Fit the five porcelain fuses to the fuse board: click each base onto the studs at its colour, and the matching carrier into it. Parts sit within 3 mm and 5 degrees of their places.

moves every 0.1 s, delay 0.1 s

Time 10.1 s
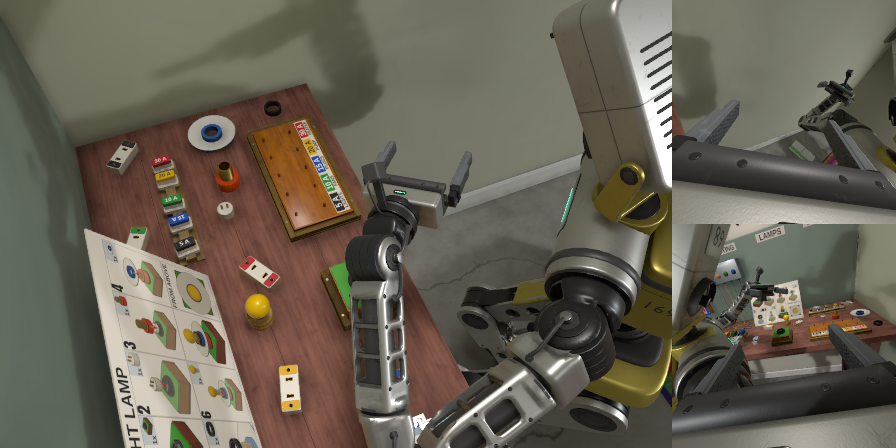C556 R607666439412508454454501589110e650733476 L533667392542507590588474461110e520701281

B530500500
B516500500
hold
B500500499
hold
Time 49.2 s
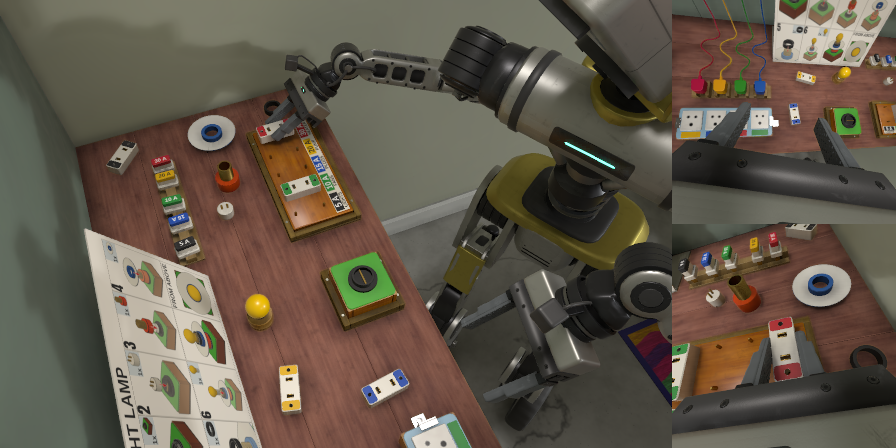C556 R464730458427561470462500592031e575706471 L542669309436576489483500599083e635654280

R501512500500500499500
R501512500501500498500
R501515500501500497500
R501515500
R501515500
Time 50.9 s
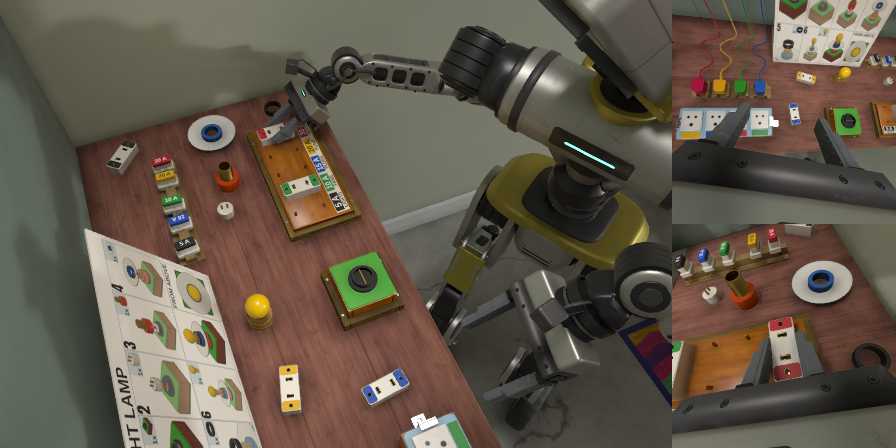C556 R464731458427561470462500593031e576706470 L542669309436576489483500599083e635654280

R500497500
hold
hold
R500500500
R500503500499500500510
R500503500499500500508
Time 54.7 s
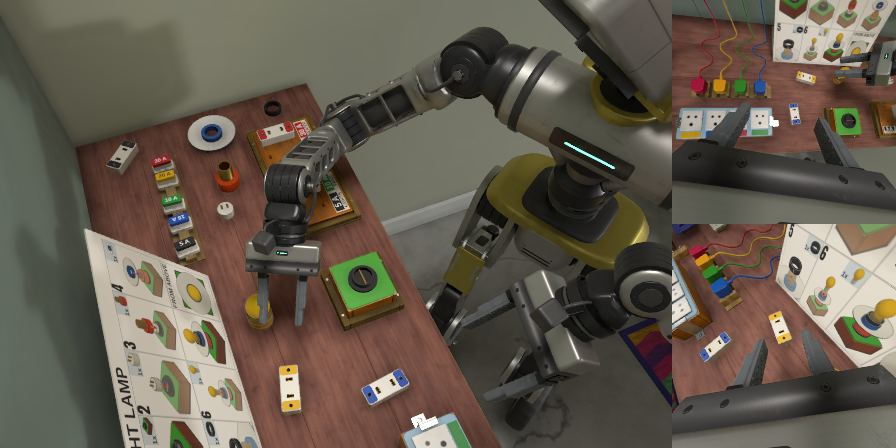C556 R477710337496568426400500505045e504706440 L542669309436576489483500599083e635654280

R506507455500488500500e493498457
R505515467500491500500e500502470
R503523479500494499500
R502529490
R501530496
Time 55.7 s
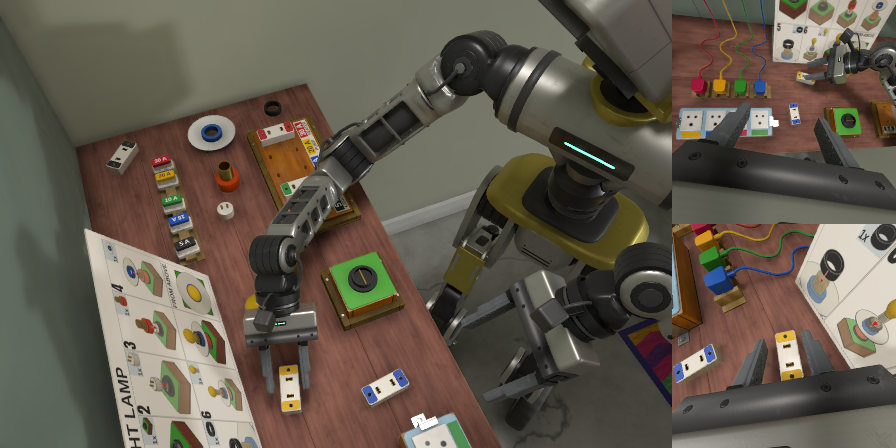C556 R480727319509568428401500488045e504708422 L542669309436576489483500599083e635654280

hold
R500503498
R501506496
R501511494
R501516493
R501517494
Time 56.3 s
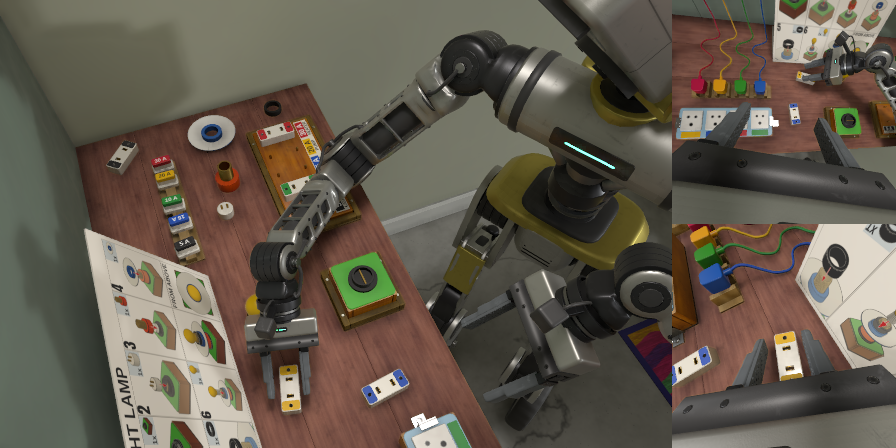C556 R480731317509568428401500488045e505709421 L542669309436576489483500599083e635654280

R501517497
R500513499
R500509500
R500504500
hold
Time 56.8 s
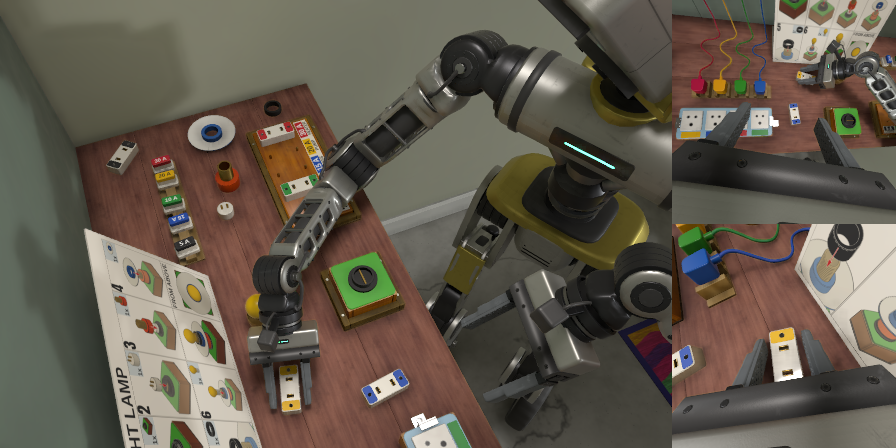C556 R480738316509568428401500488045e506710420 L542669309436576489483500599083e635654280

hold
R500500500500501500460
R500500500500501500460
R500500500500500500464
hold
R499499500
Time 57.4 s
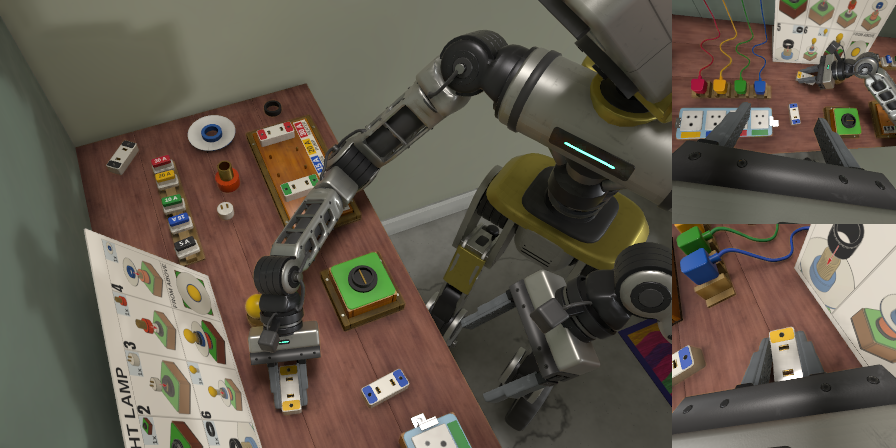C556 R480738316509568428401500488031e507711420 L542669309436576489483500599083e635654280

R499495500
R500489500
R500478500e497497498
R500468500
R500461502
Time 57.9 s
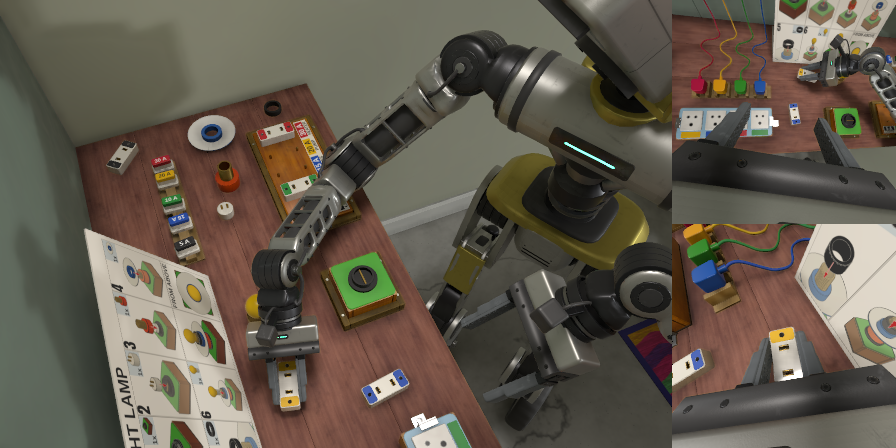C556 R480731316509568427401500488031e506710420 L542669309436576489483500599083e635654280

R499457506500502500500
R498462517500505500500
R497471528500508500500
R496483540500512500500e504502535
R494491548500514500500e510504543
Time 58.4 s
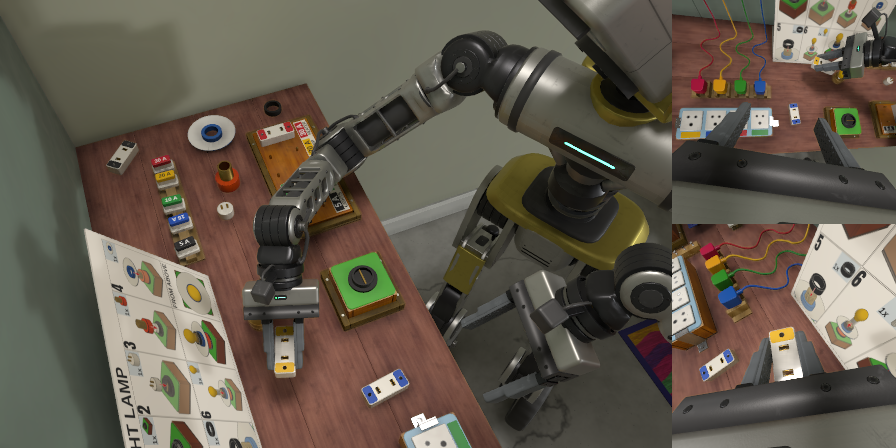C556 R479712325501568427400500498031e501706424 L542669309436576489483500599083e635654280

R494497552500515500500
R494499553500516500500
R494500553500516500500
R494501553500515500500e525500543
R493501553500515500500e531502538
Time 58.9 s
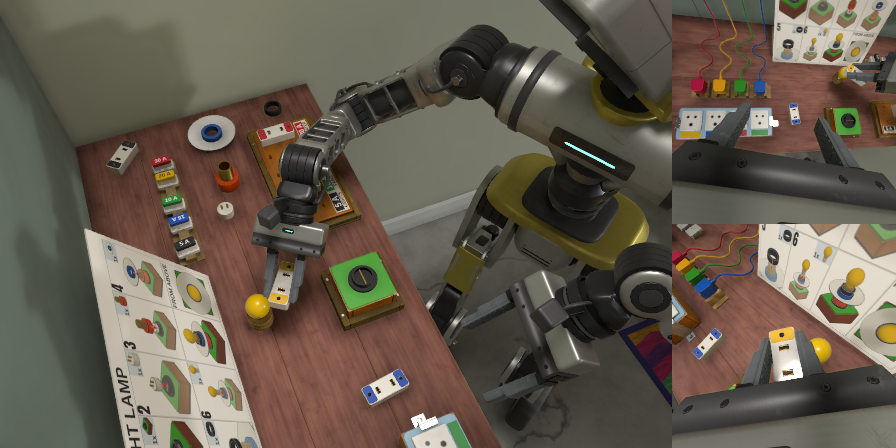C556 R476711353480568429404500527031e508706450 L542669309436576489483500599083e635654280

R493501553500516500500
R493501554500516500500
R494501554501516500500
R494501555501516500500
R493501555500516500500
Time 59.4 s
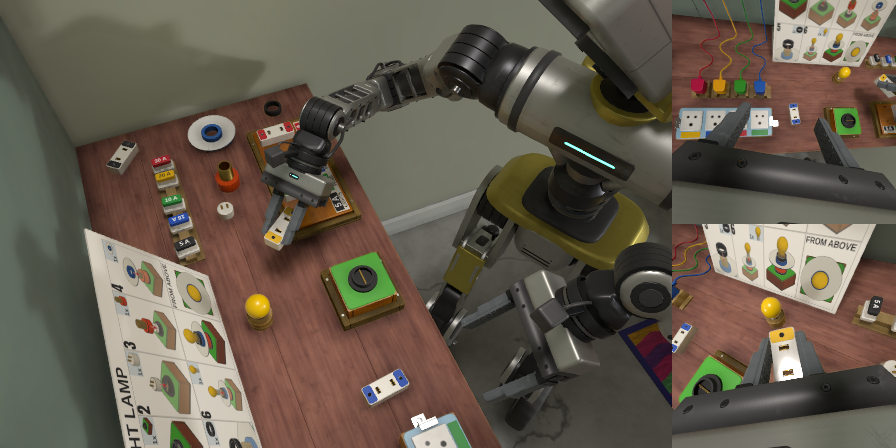C556 R472711382461568438415500553031e527707468 L542669309436576489483500599083e635654280

R493502555500516499500
R494502555500517500500
R494501556500517500500
R494501556501516500500
R494501556501516500500
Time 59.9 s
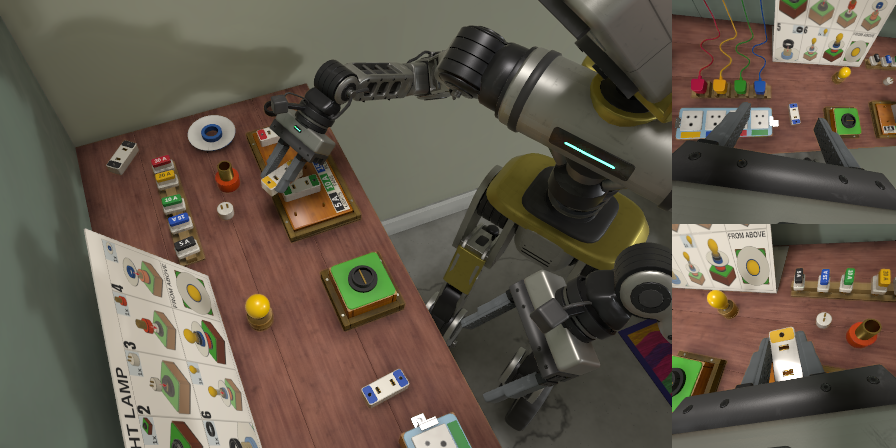C556 R468711412444568452435500576031e550707475 L542669309436576489483500599083e635654280

R495502555500516500500
R496504552500515500500
R496508548500514500500
R496514539500511500500
R498520527500508500500
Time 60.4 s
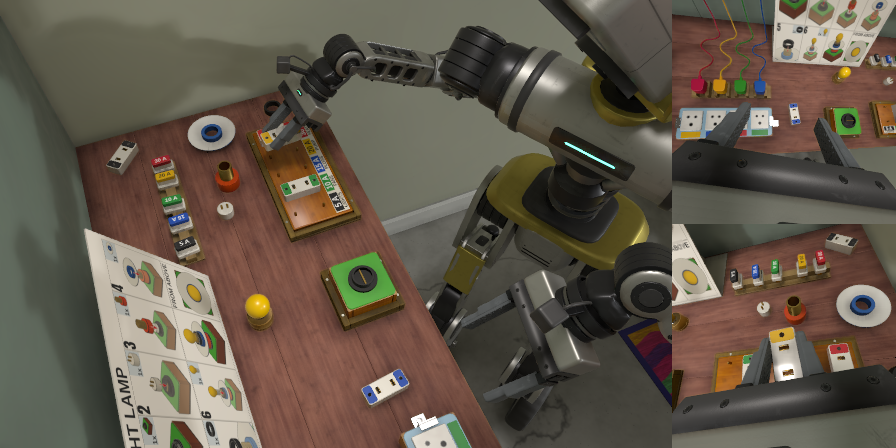C556 R466713439434568469458500591031e564705475 L542669309436576489483500599083e635654280

R499525514
R500527505
R500522501
R500514500
R500507499
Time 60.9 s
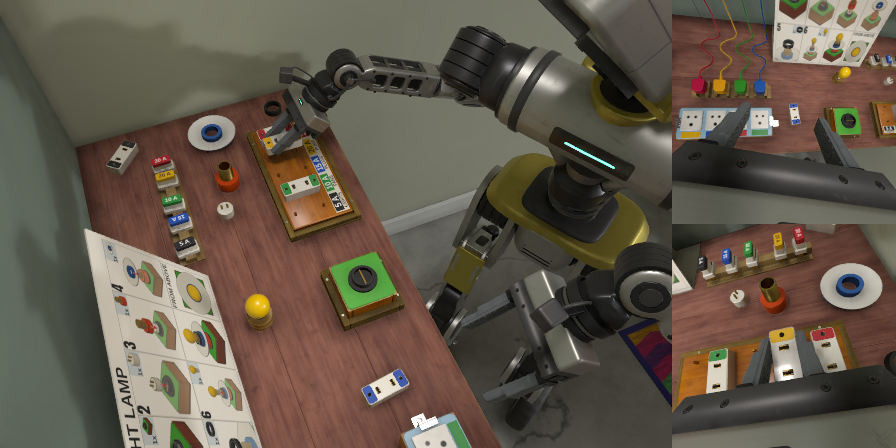C556 R465726445432568472462500593031e571707471 L542669309436576489483500599083e635654280

hold
hold
hold
R500504500500501499500
R500508501
R500510501
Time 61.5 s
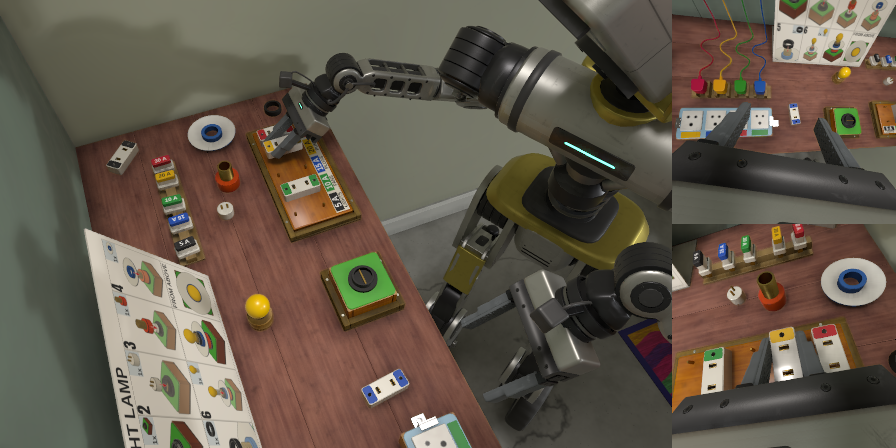C556 R465728445432568473463500593031e571708470 L542669309436576489483500599083e635654280

R501511500
R501512500501500499500
R500512500
R501513500500500498500
R501516500500500497500
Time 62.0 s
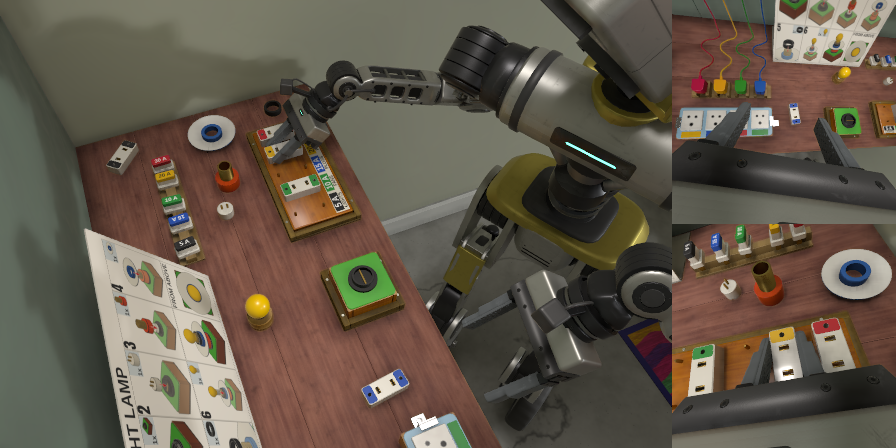C556 R465732445432568473463500593031e572709469 L542669309435576489483500599083e635654280

R501517500
hold
hold
R500510500500500499500
R500505500500500500500
R500501500
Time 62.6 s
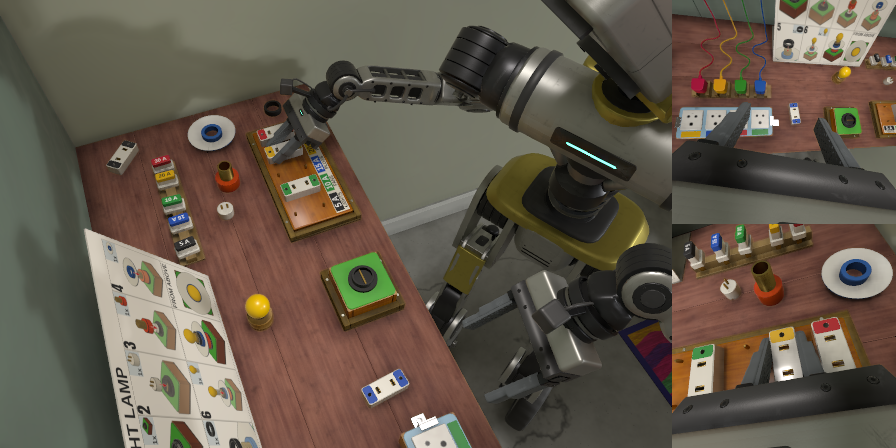C556 R465732445432568473463500593031e572709469 L542669309435576489483500599083e635655280

R500498500
hold
hold
R500499500
R500501500500500500510
R500501500500500500508
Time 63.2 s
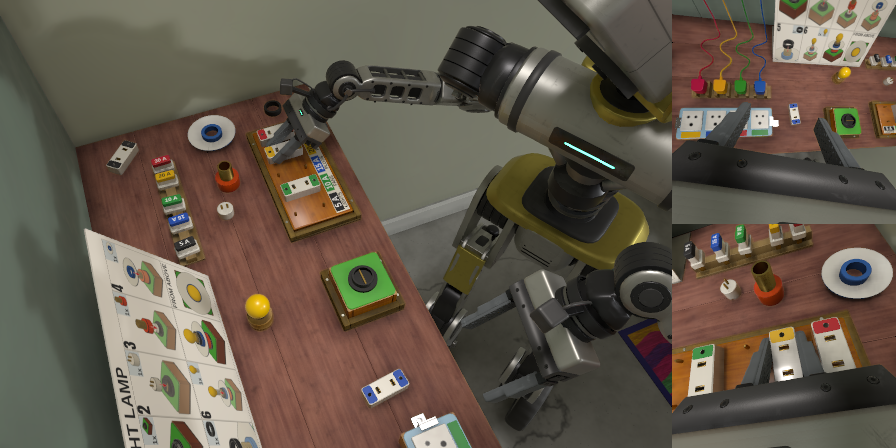C556 R465732445432568473463500593037e572709469 L542669309436576489483500599083e635654280

hold
hold
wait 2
R500496500
R500490500
R499483500
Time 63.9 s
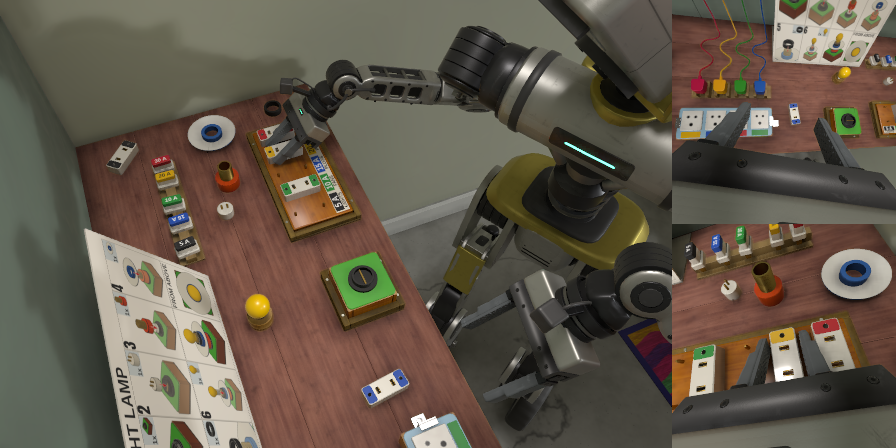C556 R465731445432568473463500593039e572709469 L542669309436576489483500599083e635654280

R496479500500501500505
R485480501500504500500
R473483501501507499512
R461488502501510498500
R453492502500512498519
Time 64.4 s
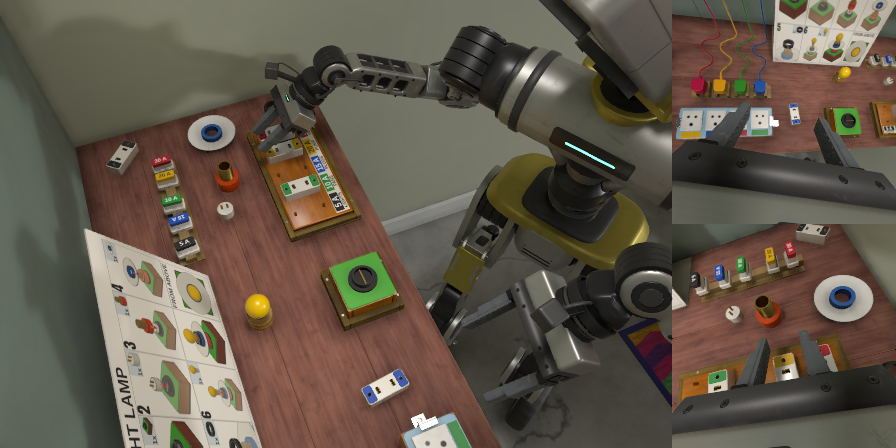C556 R457721445431569478470500595040e563709472 L542669309436576489483500599083e635654280

R449495502500513498500
R449496502501513499507
R449496502501513499500
R450496503500513498507
R450497502500513498500
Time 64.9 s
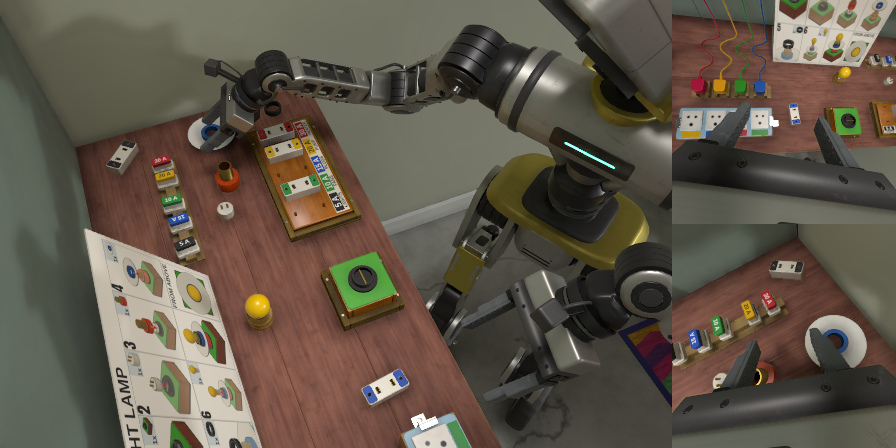C556 R429718446430572495493500600072e533709468 L542669309436576489483500599083e635654280

R449497501500513498508e451479491
R449497501500513498500e452466499
R451497501500513498506e454456502
R455499501500512499500e458454498
R458501501500510499504e462460488
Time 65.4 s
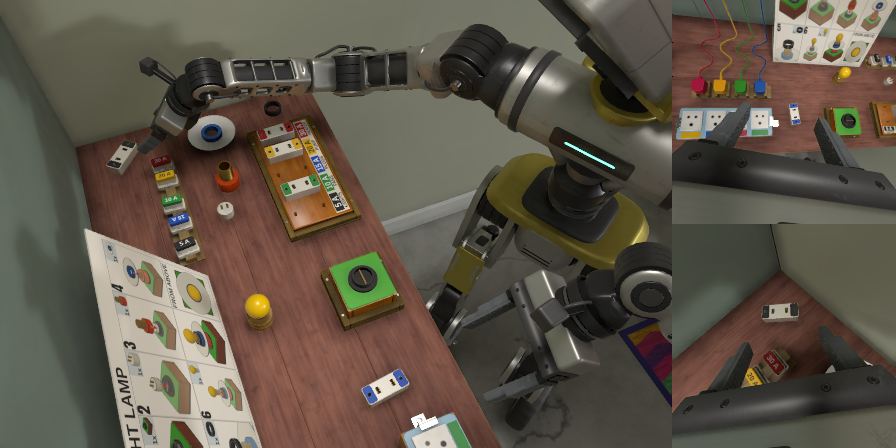C556 R402716446434574512518500598086e506694464 L542669309436576489483500599083e635654280

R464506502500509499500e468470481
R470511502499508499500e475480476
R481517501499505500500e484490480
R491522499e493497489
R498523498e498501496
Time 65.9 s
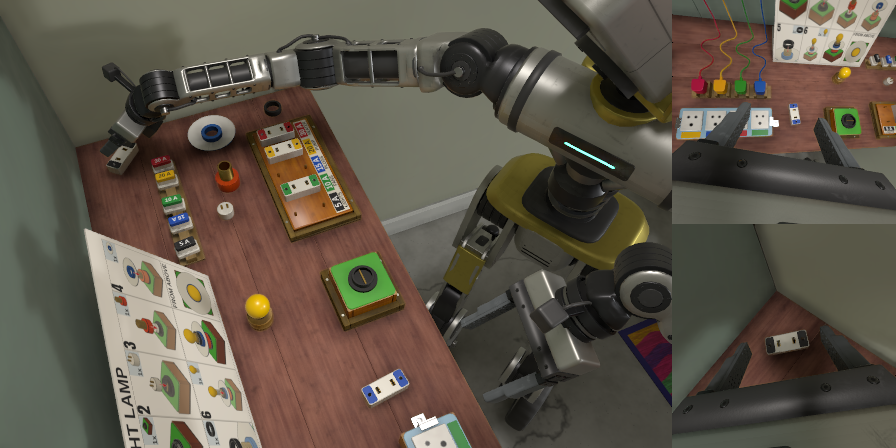C556 R386721448438575521532500595090e491680455 L542669309436576489483500599083e635654280

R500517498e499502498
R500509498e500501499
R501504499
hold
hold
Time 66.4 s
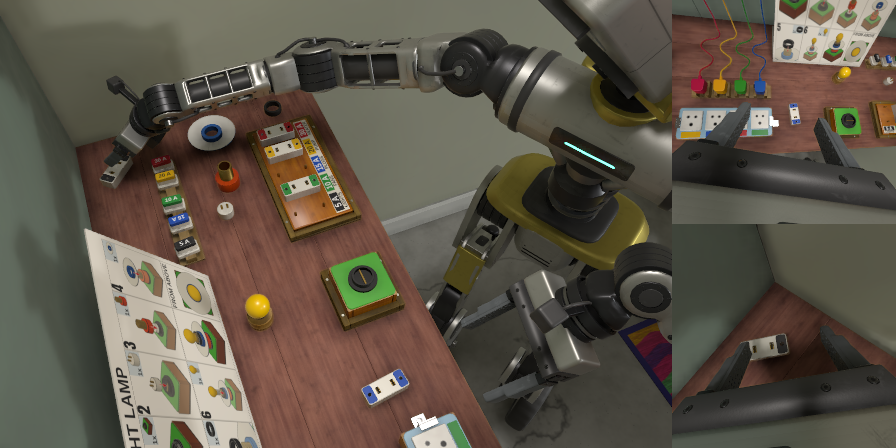C556 R386728447437575521532500595090e490680453 L542669309436576489483500599083e635654280

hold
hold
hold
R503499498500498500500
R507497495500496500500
